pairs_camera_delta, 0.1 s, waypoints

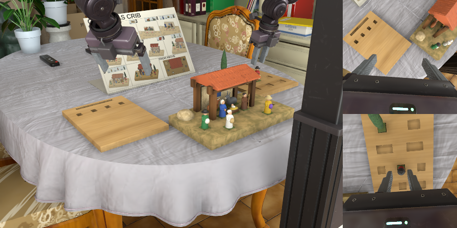R 333 -206 1355, -12 80 59, 82 -26 51, 35. L -115 -116 888, 20 56 80, 94 12 -32, 110. Base. Camera 1252, -2 -91 -42

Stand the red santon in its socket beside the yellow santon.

R: position x=+1 y=+1 z=+5 rotation rx=+0.1 ry=-0.2 rz=-0.1 | L: position x=+0 y=+0 z=-1 rotation rx=-0.1 ry=-0.8 rz=-0.1 | base forward=+0 left=+0 turn_left=+0.0
